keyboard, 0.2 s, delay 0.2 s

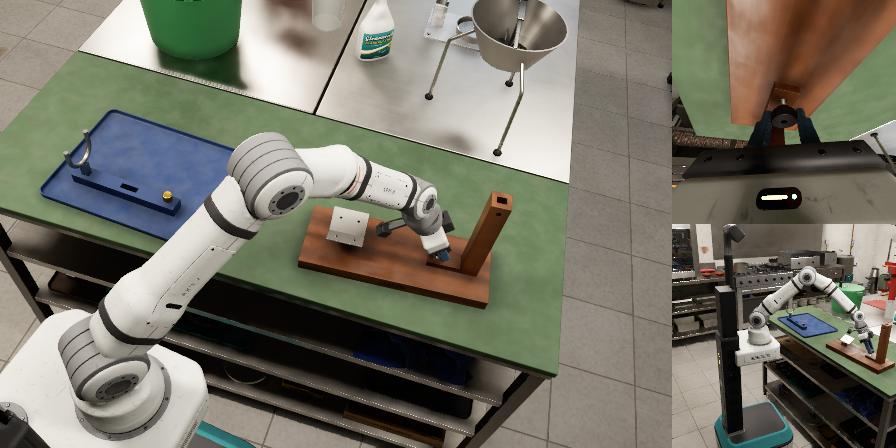R 329 1044 733, 46 88 11, -21 -1 98, 34. Base. Camera 1124, 8 80 60, 100 -10 0

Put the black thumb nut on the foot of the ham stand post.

> f5 x34
